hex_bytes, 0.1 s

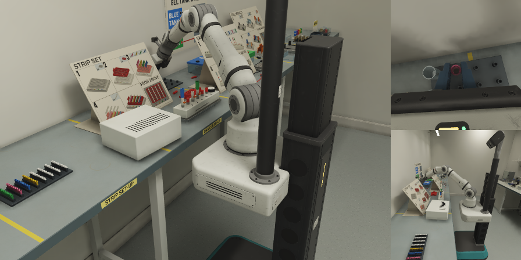R -228 535 1804, -47 80 37, 62 0 79, 19. Base. Camera 1463, -1 43 90, 100 2 0

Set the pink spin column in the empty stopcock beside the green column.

7968006F97BD82B84DDB9800800800
